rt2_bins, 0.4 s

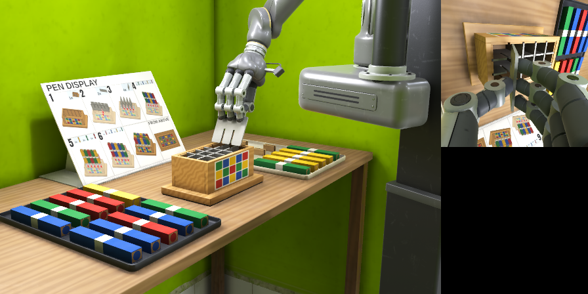R 497 83 183, -19 50 -85, -31 79 53, 0, tips 0 -12 176, 30 10 178, 0 10 178, -30 9 178. Base. Camera -644 863 433, 82 -53 -24, -54 -84 0

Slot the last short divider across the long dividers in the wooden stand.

0 128 127 119 132 128 130 255 128 128 128 128 128 128 128 128 128 128 128 128 128 128 128
